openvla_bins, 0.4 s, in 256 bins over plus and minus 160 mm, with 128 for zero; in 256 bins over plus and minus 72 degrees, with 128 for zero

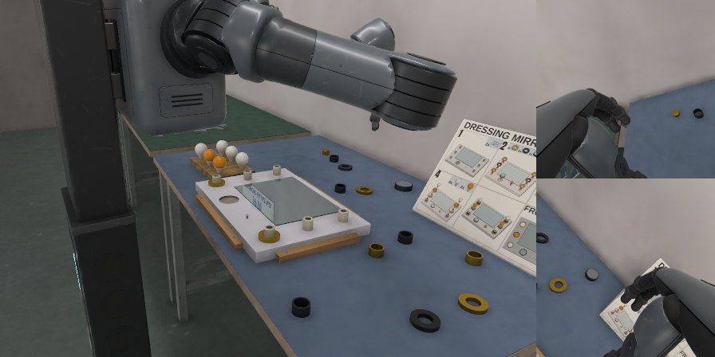R 292 -140 1005, -1 93 36, 78 -22 59, 68, tips 17 4 124, 27 89 125, 6 89 125, -13 40 67. L 22 -409 1402, 0 93 38, -58 31 -76, 68, tips 17 -4 124, 27 -89 125, 6 -89 125, -13 -40 67. Base. Camera 507, 1 -93 -36

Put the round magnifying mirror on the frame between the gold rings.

128 128 129 128 128 128 182 128 128 128 128 128 128 128 128 128 128 128 128 127 128 129 128 128 128 181 128 128 128 128 128 128 128 128 128 128 128 128 148 130 149
